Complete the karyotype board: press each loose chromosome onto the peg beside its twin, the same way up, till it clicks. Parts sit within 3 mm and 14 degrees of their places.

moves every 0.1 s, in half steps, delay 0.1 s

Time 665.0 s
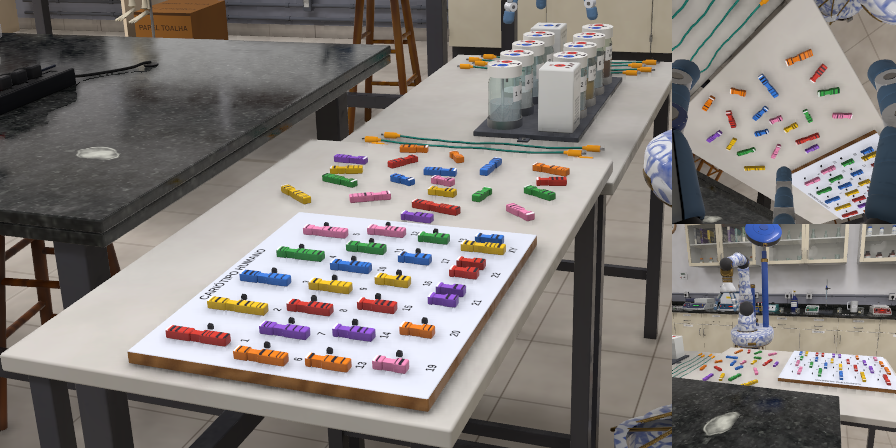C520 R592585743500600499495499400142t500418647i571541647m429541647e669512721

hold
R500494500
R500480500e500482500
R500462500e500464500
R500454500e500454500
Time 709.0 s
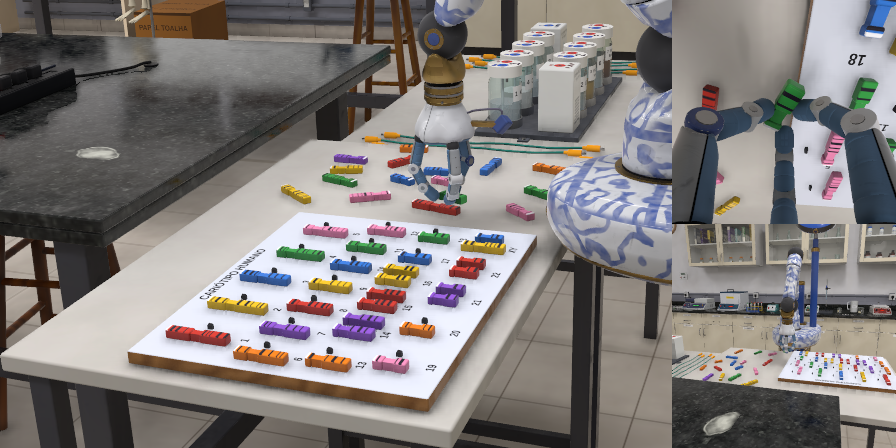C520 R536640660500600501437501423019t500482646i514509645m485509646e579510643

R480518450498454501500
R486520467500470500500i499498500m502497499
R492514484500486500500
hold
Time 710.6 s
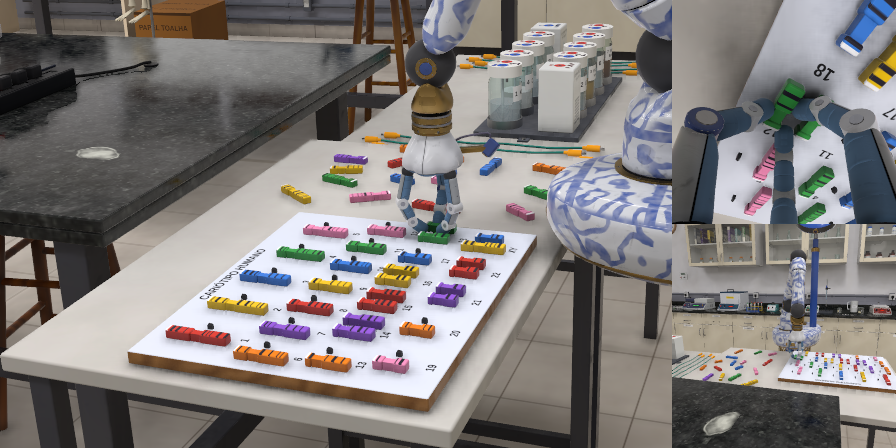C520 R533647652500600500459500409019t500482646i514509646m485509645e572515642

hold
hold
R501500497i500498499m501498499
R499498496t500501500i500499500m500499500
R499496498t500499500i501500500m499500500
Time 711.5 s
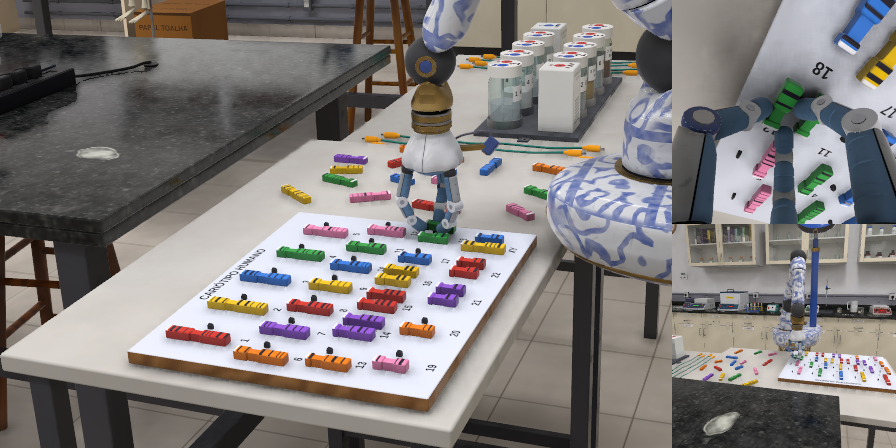C520 R532645652500600500458500409024t500479646i517510645m483510646e574513642

R500482500500528500500t500501501i499499501m501500501
R501490504500534500500t500507501i494496501m507496501
R505498507500536500500t500511501i491495501m509495501
R505502509500536500500t500509496i489494495m511494495
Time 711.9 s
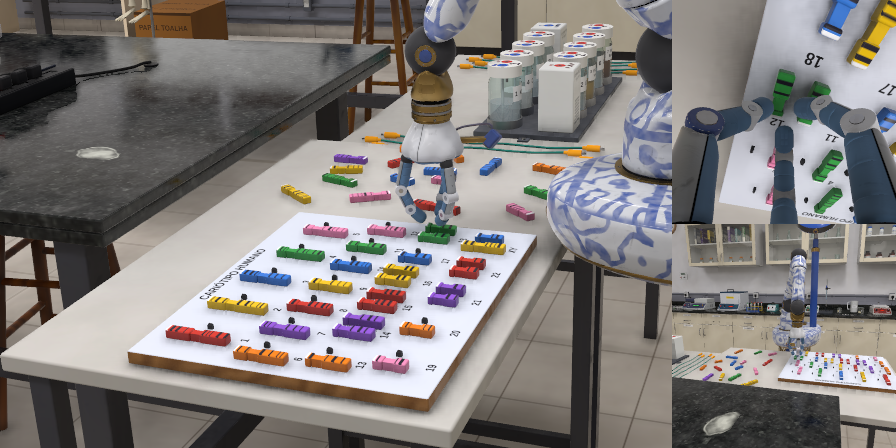C520 R533642652500600500439500421014t500485647i513508647m487508647e576512641

R505504507500536500500t500502500i499499500m501499500
R503506503500534500500t500505498i495497497m505497497
R501508502500532500500t500516492i482489488m518489488
R500512500500520500500t500500501i501501501m499500501
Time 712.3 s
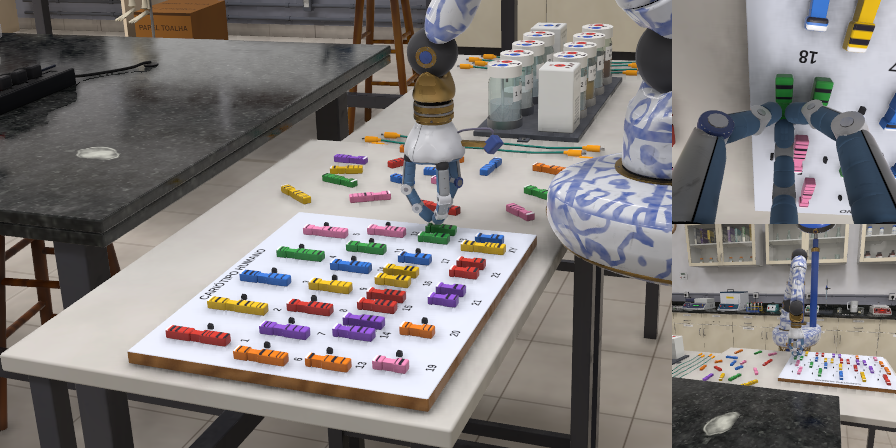C520 R533644653500600500421500438000t500492644i506503644m494503644e575513639

R500516500500508500500t500502499i497498499m503498499
R500520500t500497502i503502503m497502503
R500524500t500501500i499499499m501499499
R500528500t500505497i492495495m508495495e480516497
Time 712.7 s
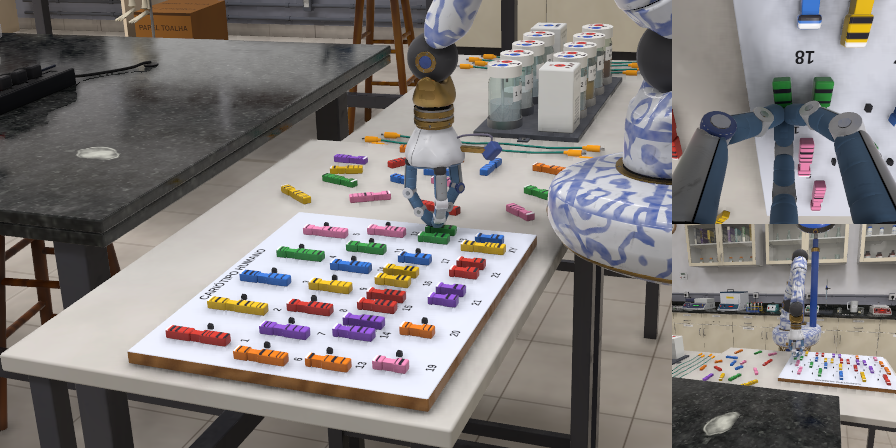C520 R533645653500600500419500441000t500493644i507504644m493504645e573514639

R500530500t500510495i485491491m515491490
R497530499t500515492i480488486m521488485
R497526499t500517490i477486482m523486480
R497512497t500511495i483490489m517490488
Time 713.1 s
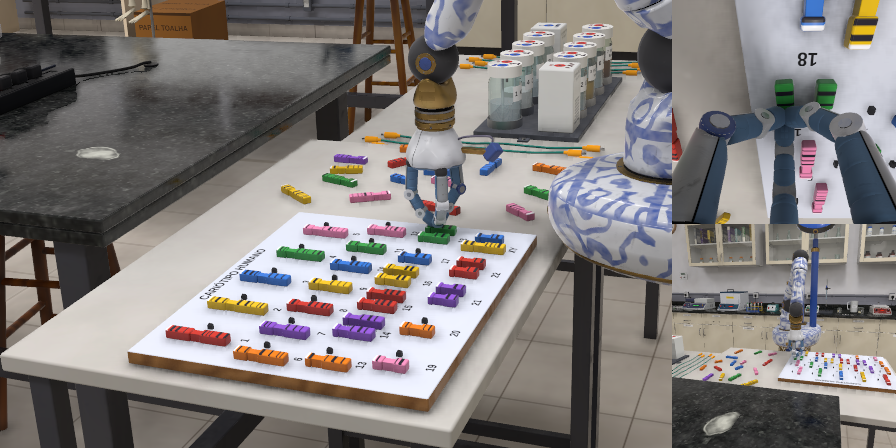C520 R534646654500600500419500441000t500494642i505504642m495504644e572514639

R497494497t500499501i498498499m503498498
R497472497t500485504i512507504m488507503
R500454500t500480503i518510503m482510502
R503464501t500482502i517510502m483510502
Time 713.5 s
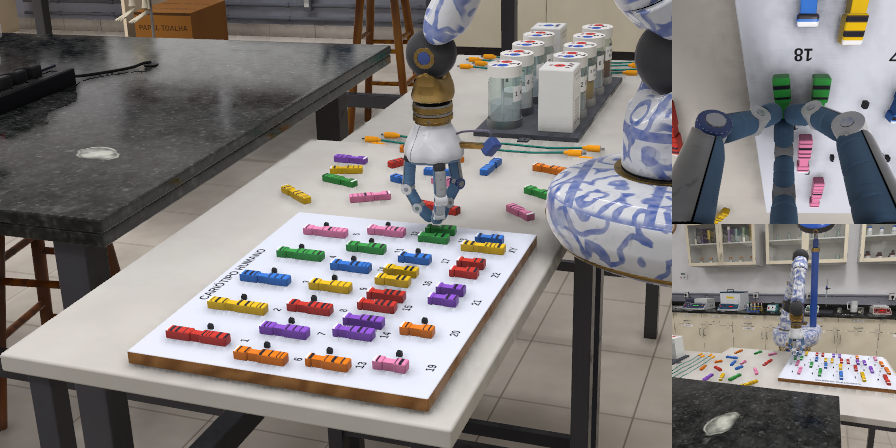C520 R533642653500600500419500441011t500485645i511506645m489506645e575513638

R500486500i510506501
hold
hold
R494500519500502500500
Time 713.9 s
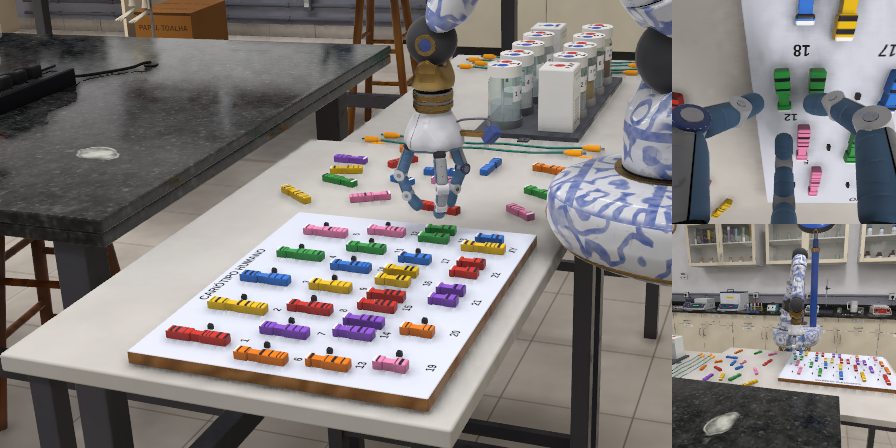C520 R533639653500600500419500441040t500472646i524514646m475514646e578511638

R485500541i501500500
R475500568500504500500
R468500590500506500500
R464500606500508500500
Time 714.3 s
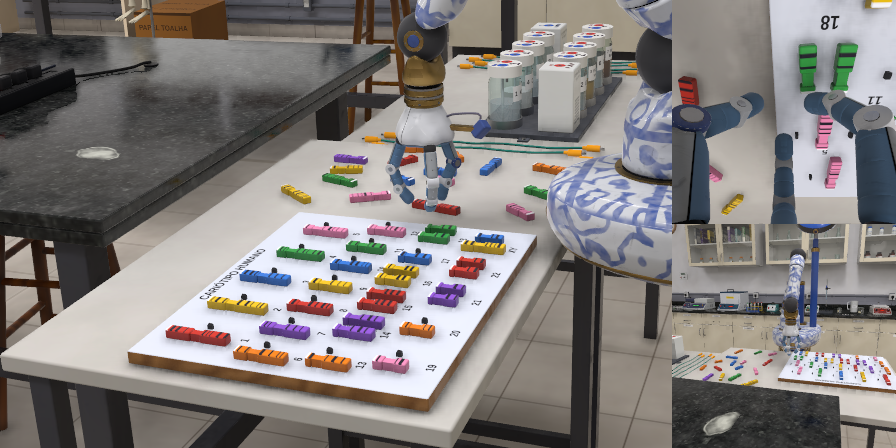C520 R530639663500600500418500443041t500472646i525514646m475514646e576512642

R460500614500508500500
R459500617503508501500e459534545
R459500617503508501500e457538547
R461502616501508502500e459542553
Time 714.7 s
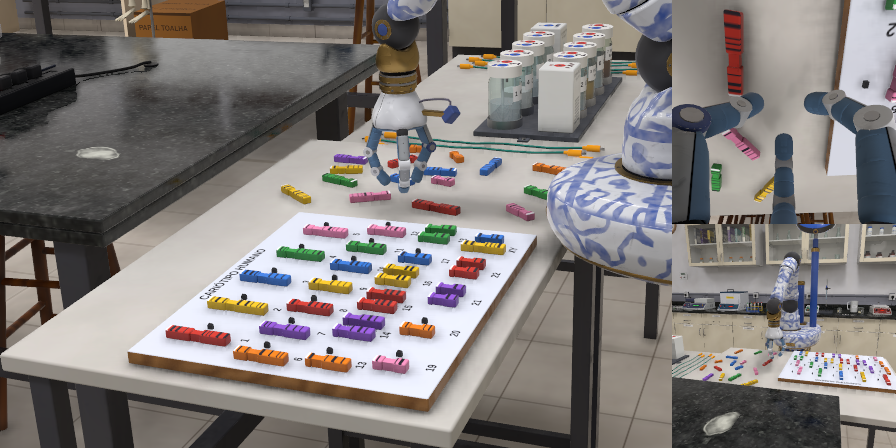C520 R521639687500600500415500448041t500472646i525514646m475514646e568518652

R461502618500508500500e463546558
R459500617503508501500
R458500615503508501500
R458500615501508502500
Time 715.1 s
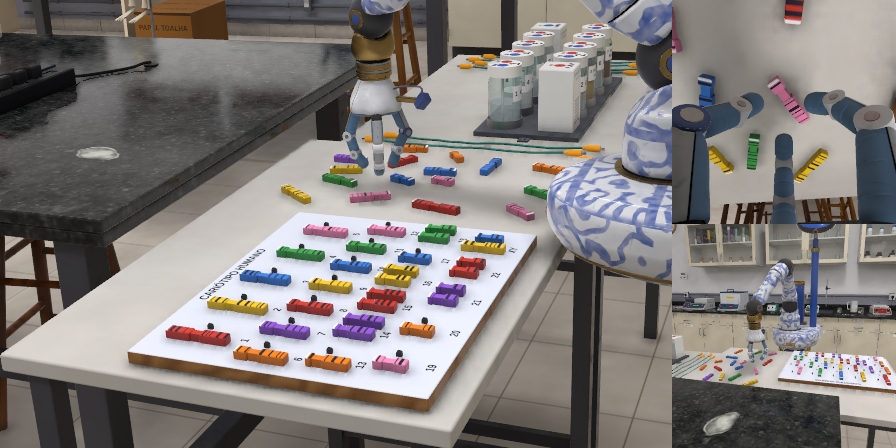C520 R511639715501600500411500454041t500472646i525514646m475514646e558531667

R459502617501508502500
R459502617501508502500
R459504612503508501500
R464510600503508501500
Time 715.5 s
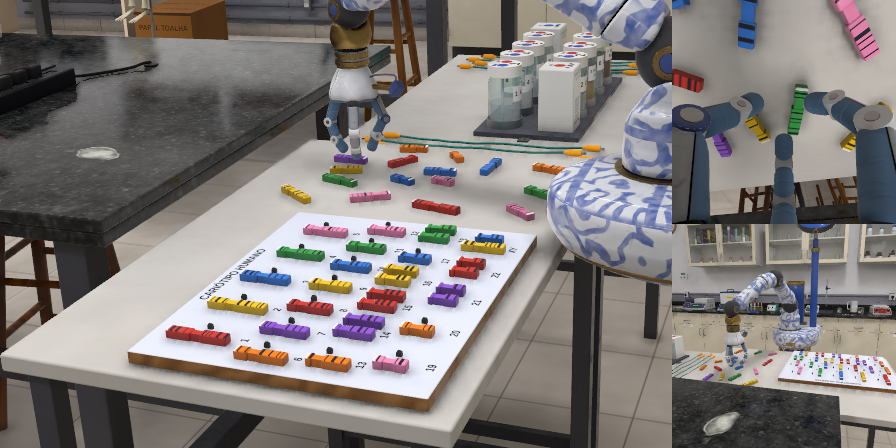C520 R503639739501600499409500459041t500472646i525514646m475514646e553549683

R468518582501506502500
R478524557501504502500
R486526537
R492516518
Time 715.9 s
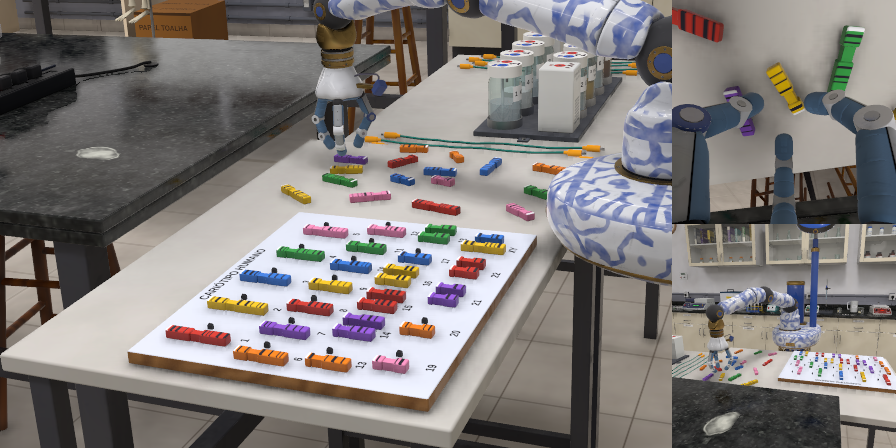C520 R498643752501600499408501462041t500472646i525514646m475514646e553568695

hold
hold
R499500498
hold
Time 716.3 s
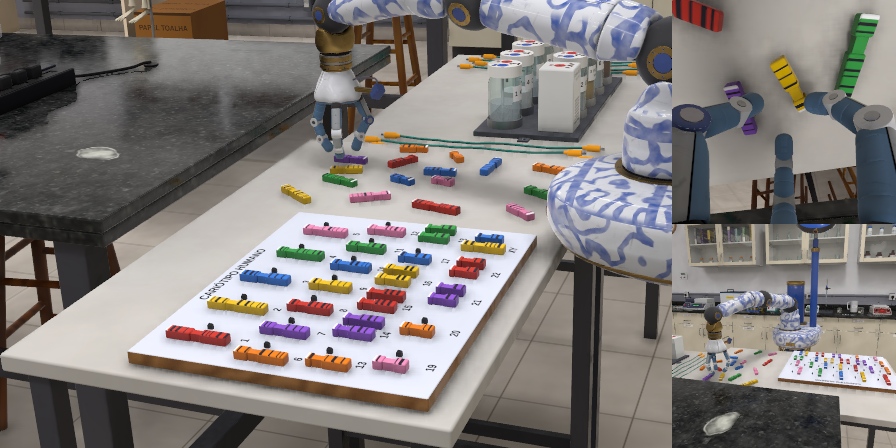C520 R498644753500600500408500462041t500472646i525514646m475514646e553570696

hold
R500512494
R500524487500502500500
R499524490
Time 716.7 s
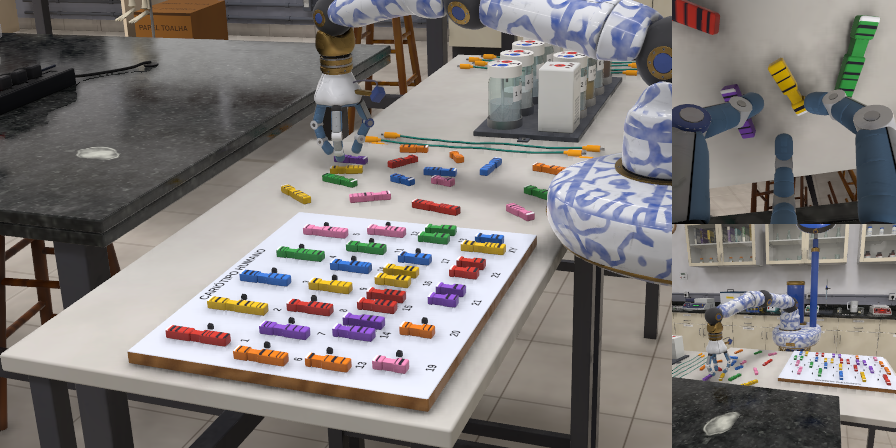C520 R498646752500600500408500462041t500472646i525514646m475514646e553570695

R499516496
R500518500
R500522500t500502500i498499500m502499500
R500520500t500508500i493496500m507496500
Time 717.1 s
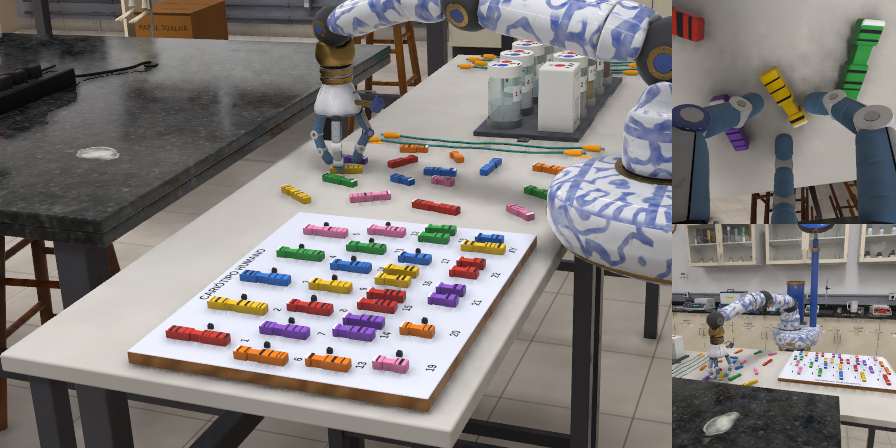C520 R497651751500600500407500462040t500472646i524514646m475514646e552571694

R500516500t500511500i490494500m510494500
Rt500502499i496498499m504498499
R502506499t500503499i494497498m505497498
Rt500503499i495497498m505497498
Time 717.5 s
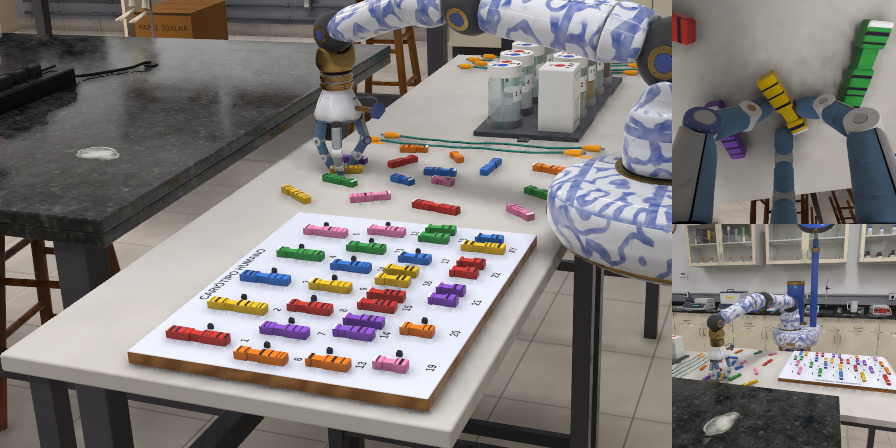C520 R497653751500600500407500462024t500479646i517510645m483510646e552572695

hold
hold
hold
R498502501m503500499
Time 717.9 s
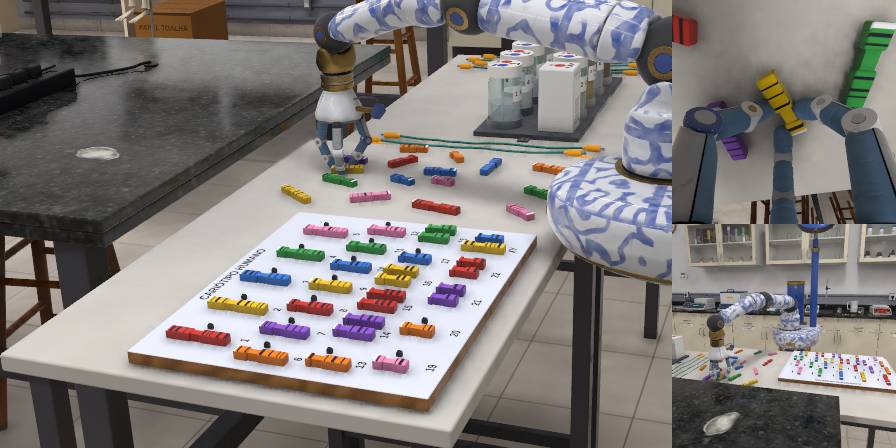C520 R498653751500600500407500463020t500482646i516509645m484508645e552572695

R498500501
R500498500
R500494500
R500480500i496499499
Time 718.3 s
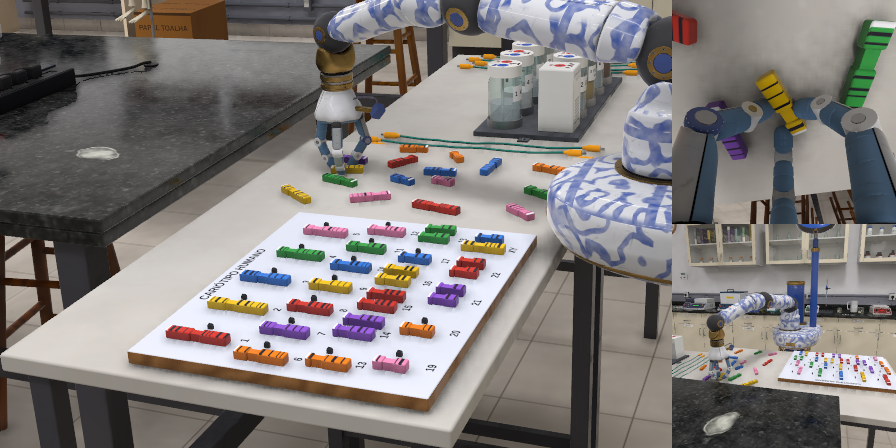C520 R498652751500600500407500462020t500482646i516508645m485508645e552572695

R499466496
R499452479
R498444458500502500500
R498450429500504500500e491410433
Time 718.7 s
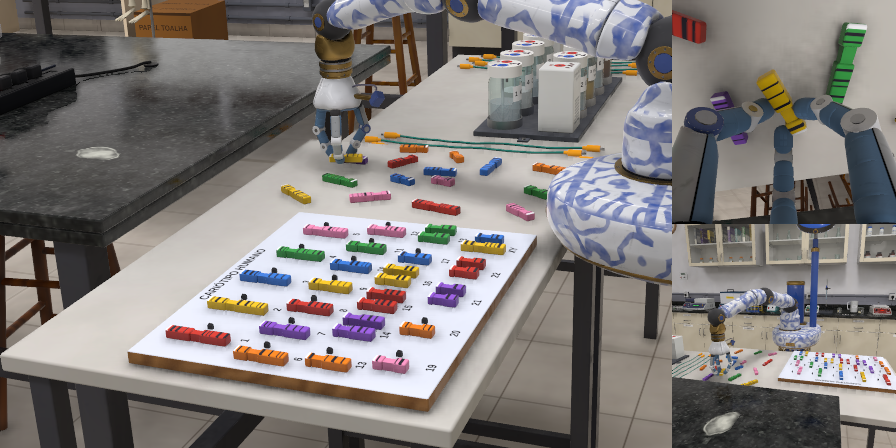C520 R497645749500600500407500463020t500482646i516509646m485508645e552566693

R499466403500506500500i495499498
R497482384500506500500m503500499
R498492375499506498500
R497498374499506498500
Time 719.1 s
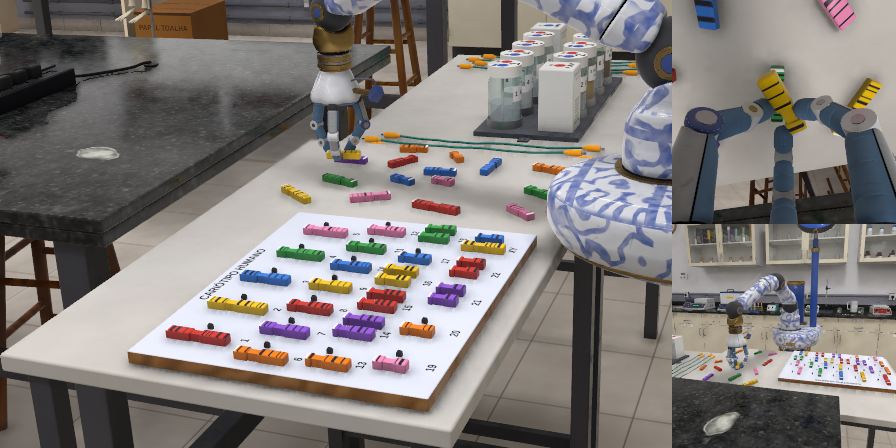C520 R497639728499600500406499466020t500482646i515509646m485508645e551548677

R497500372499508498500
R497500372499508498500i496498498
R497498374500506500500m504500499e506466421
R495498374498506501500e508472423
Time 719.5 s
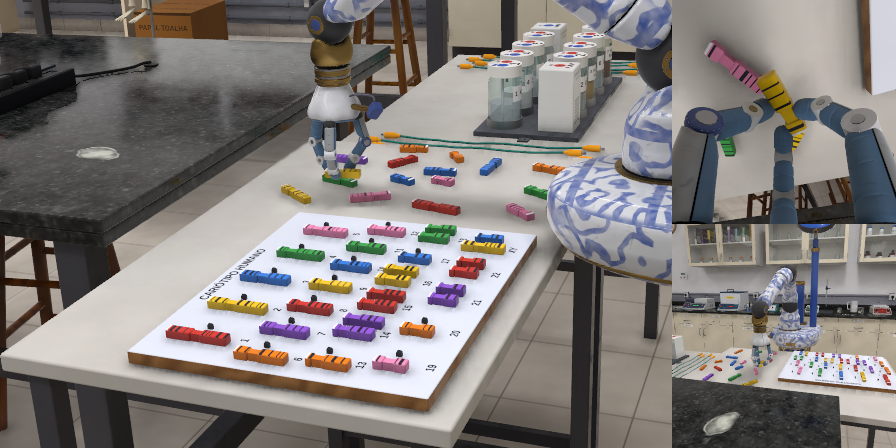C520 R496639701500600501404500471020t500482646i515509646m485508645e552536661

R495498372497506499500
R497500372499508498500
R497500372500508500500
R495498374500506500500
